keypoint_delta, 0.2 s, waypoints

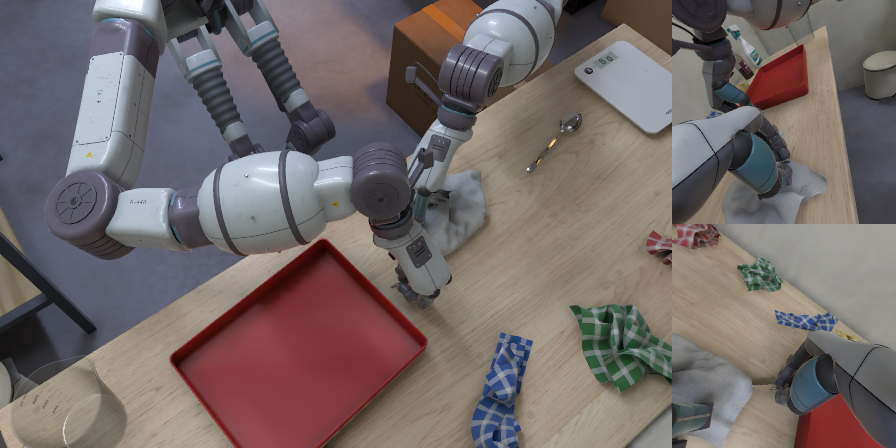R 124 908 411, -11 98 14, 61 18 -77, 0, tips 22 47 153, 31 64 155, 7 59 150. L 152 920 586, 0 100 0, 40 0 92, 13, tips 23 -46 149, 30 -77 152, 6 -82 153. Base. Camera 1790, 0 87 50, 100 0 0

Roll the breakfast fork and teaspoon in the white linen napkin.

R500500500500499500500499500t498530487i498485494m500487492 L504500498506500502493500498t500508502i500496502m500499501 B500500500
